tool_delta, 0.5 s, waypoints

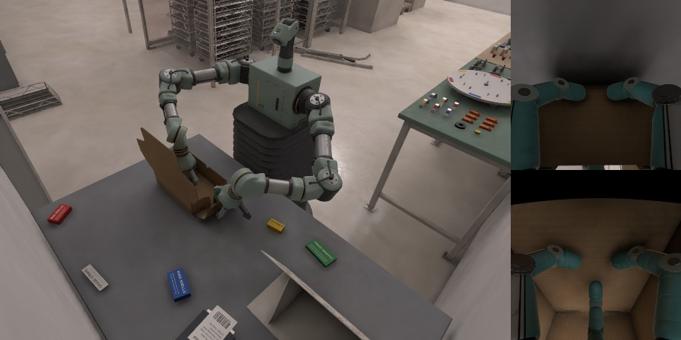R -236 971 980, 13 98 -15, 96 -9 26, 39, tips 0 -28 133, 24 14 132, -24 14 133. L -81 920 815, -36 87 34, -30 24 -92, 30, tips 0 23 133, 20 -11 132, -20 -11 133. Base. Camera 976, 3 67 74, 100 -5 0

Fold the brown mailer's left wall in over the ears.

R504500512499500499512t500495503i513504507m500500500 L450463493488523500513t500508499i508495500m494496500 B500500500
